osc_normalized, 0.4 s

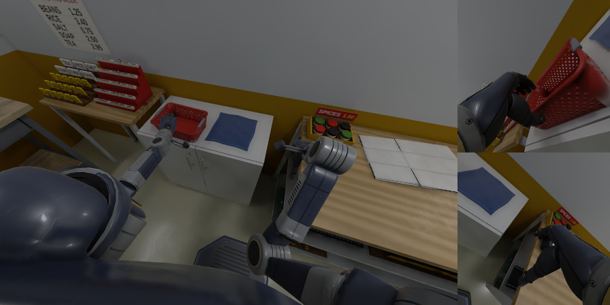R 459 -115 177, 0 0 -100, 100 0 0, 96, tips 15 -12 123, 21 106 124, 4 106 125, -13 107 122, -28 104 102. L 595 499 53, 50 45 -74, -82 -4 -58, 63, tips 15 -8 125, 21 -86 125, 4 -85 125, -12 -86 122, -27 -87 110. Base. Head 17 54. Camera 103 23 654, 56 17 -81, 30 -96 0

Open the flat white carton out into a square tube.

[0.000, 0.000, 0.000, 0.000, 0.000, 0.000, -1.00, 0.000, 0.000, 0.000, 0.000, 0.000, 0.000, 0.000, 0.000, 0.000, 0.000, 0.000, 0.000, 0.000, 0.000, 0.000, -0.002, -0.002, 0.133, 0.000, 0.000, 0.000, -0.31, 0.000, 0.000, 0.000, 0.000, 0.000, 0.000, 0.000, 0.000, 0.000, 0.000, 0.000, 0.000, 0.000, 0.000, 0.000, 0.000, 0.000, 0.000, 0.000, 0.000]
